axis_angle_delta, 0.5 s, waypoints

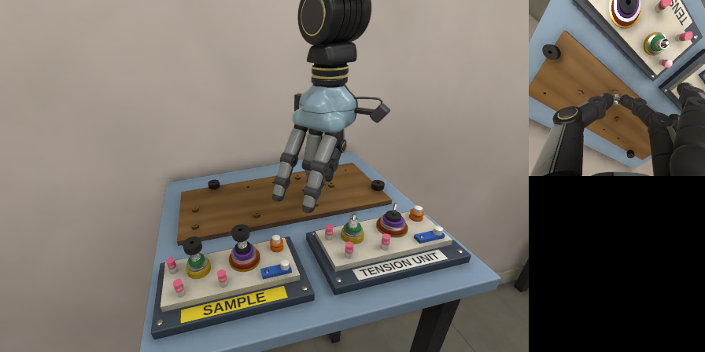R 589 -214 91, 1 5 -100, -12 99 5, 10, tips 0 -18 176, 30 106 171, 0 15 178, -30 108 170. Base. Camera 307 201 382, 64 -59 -50, -71 -70 -8

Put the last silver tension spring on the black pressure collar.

position: -11.1 -0.5 2.3; rotation: 0.31 0.95 -0.10 0.5; gripper: 0.0; thumb: 0.0 0.4 -0.1; index: 0.0 0.0 0.0; middle: 0.0 -0.6 -0.3
